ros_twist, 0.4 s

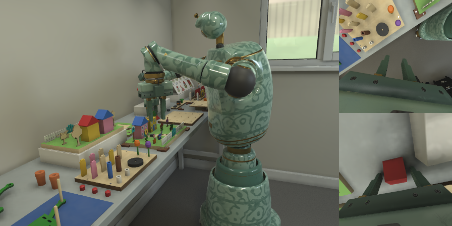R 444 -303 2, 1 0 -100, -53 -85 -1, 76. L 453 380 187, 0 0 -100, -97 -26 0, 34. Base. Camera 499 1231 420, -10 -96 -25, -99 12 -5

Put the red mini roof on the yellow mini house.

right_twist: {linear: {x: 0.001, y: 0.000, z: -0.002}, angular: {x: 0.00, y: 0.00, z: 0.00}}
right_gripper: {position: 0.034}
left_twist: {linear: {x: 0.000, y: 0.000, z: 0.000}, angular: {x: 0.00, y: 0.00, z: 0.00}}
left_gripper: {position: 0.034}
cmd_vel: {linear: {x: 0.000, y: 0.000}, angular: {z: 0.000}}
